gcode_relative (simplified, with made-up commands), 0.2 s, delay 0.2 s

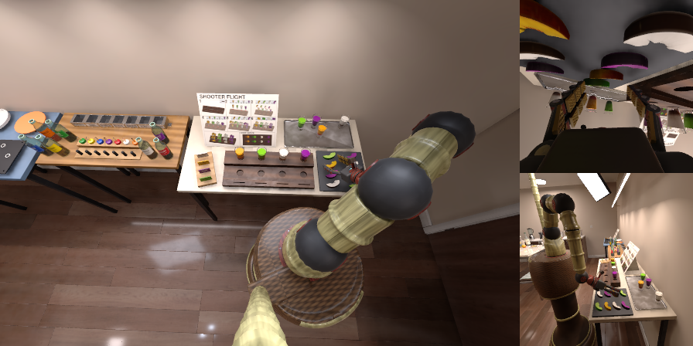R 378 -402 56, 79 0 -62, -10 99 -13, 86. Camera 32 161 1021, 41 -16 -90, -37 -93 0

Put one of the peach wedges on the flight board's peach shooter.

G91 G1 X0.3 Y-0.3 Z-4.1
